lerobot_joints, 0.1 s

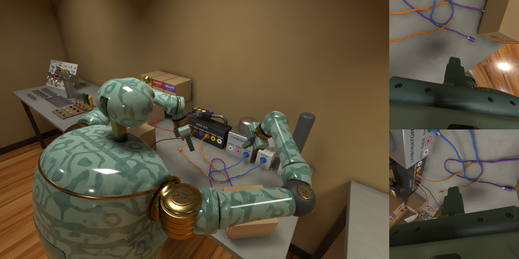R joints 100 50 -70 88 134 -96 110, 597 -210 227, 17 50 -85, -61 -62 -49, 0. L joints 122 23 -91 115 123 -80 74, 428 -28 223, 12 -36 -93, -70 -69 18, 0. Torso joints 221. Base. Camera -130 -434 732, 70 50 -51, 60 -80 4
{"right_j1.pos": 100.5, "right_j2.pos": 49.6, "right_j3.pos": -69.8, "right_j4.pos": 88.5, "right_j5.pos": 133.9, "right_j6.pos": -96.5, "right_j7.pos": 109.5, "right_grip.pos": 0, "left_j1.pos": 122.4, "left_j2.pos": 22.6, "left_j3.pos": -90.7, "left_j4.pos": 115.4, "left_j5.pos": 123.1, "left_j6.pos": -80.4, "left_j7.pos": 73.7, "left_grip.pos": 0, "t1.pos": 220.8, "forward.pos": 0.0, "left.pos": 0.0, "turn_left.pos": 0.0}

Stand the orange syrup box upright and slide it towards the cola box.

{"right_j1.pos": 100.5, "right_j2.pos": 49.7, "right_j3.pos": -69.8, "right_j4.pos": 88.6, "right_j5.pos": 133.9, "right_j6.pos": -96.4, "right_j7.pos": 109.5, "right_grip.pos": 0, "left_j1.pos": 122.5, "left_j2.pos": 22.6, "left_j3.pos": -90.7, "left_j4.pos": 115.5, "left_j5.pos": 123.1, "left_j6.pos": -80.4, "left_j7.pos": 73.8, "left_grip.pos": 0, "t1.pos": 220.8, "forward.pos": -22.0, "left.pos": -41.2, "turn_left.pos": 0.0}
